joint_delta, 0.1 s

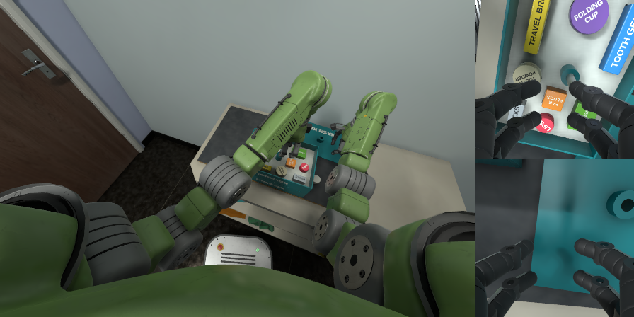R joints 26 26 39 45 122 145 107, 565 -437 84, -1 0 -100, 98 -18 -1, 40, tips 19 -28 147, 18 28 146, -18 27 146, -18 -27 146. L joints -42 22 73 20 115 154 -25, 466 -158 195, 0 -1 -100, 100 -4 0, 27, tips 19 21 146, 18 -22 147, -18 -22 147, -18 22 146. Torso joints 665. Base. Camera 103 2 696, 52 4 -85, 7 -100 0

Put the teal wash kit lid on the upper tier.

R467656336465573408673501t500500500i500501500m500501500r500499500 L554405572526478520509500t500500500i500500500m500501500r500500500 B500500500
